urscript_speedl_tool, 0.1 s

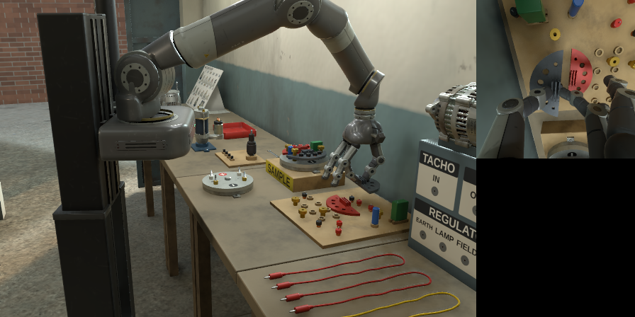R 366 447 1292, 1 100 0, -98 1 -21, 11, tips 0 -18 175, 30 97 175, 0 16 178, -30 100 174. Base. Camera 1353, 0 29 96, 100 1 0

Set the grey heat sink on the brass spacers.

speedl(in_tool([-0.097, 0.189, -0.020, -0.04, -0.03, 0.69]), a=5)
rq_move(255)
set_thumb([0.000, 0.000, 0.000])
set_index([0.000, 0.000, 0.000])
set_middle([0.000, 0.000, 0.000])
set_ring([0.000, -0.037, 0.021])
set_base([0.000, 0.000, 0.00])
